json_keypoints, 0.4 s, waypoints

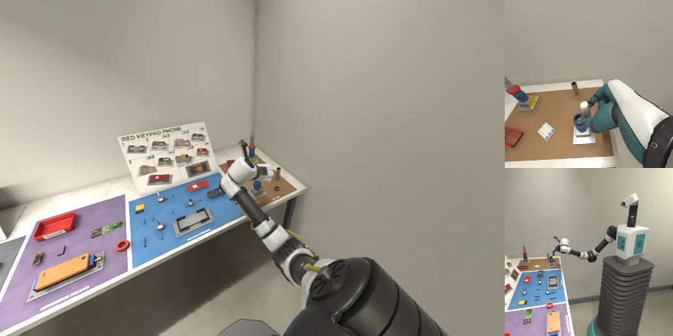R 487 -520 158, 57 -33 -75, -51 -86 0, 5, tips 15 32 124, 16 60 125, 7 45 63, -10 43 56, -22 42 50. Base. Head -43 35. Camera 74 -65 638, 57 -56 -59, -69 -73 2
{"arm": {"points": [418.9, -479.9, 247.8, 493.5, -509.2, 157.6, 480.6, -530.9, 157.5], "thumb": [15.2, 32.3, 124.2], "index": [15.8, 60.2, 125.4], "middle": [6.8, 45.1, 62.7], "ring": [-10.1, 43.1, 55.7], "little": [-22.0, 42.0, 50.4]}, "base": [0.0, 0.0, 0.000], "head": [-0.758, 0.605]}

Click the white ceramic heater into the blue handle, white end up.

{"arm": {"points": [438.9, -493.6, 246.0, 511.6, -522.9, 154.6, 501.4, -540.1, 154.2], "thumb": [17.0, 45.1, 120.2], "index": [17.3, 48.2, 121.8], "middle": [6.8, 45.1, 62.6], "ring": [-10.2, 43.4, 55.6], "little": [-21.0, 40.2, 52.0]}, "base": [-0.1, 0.3, 0.000]}
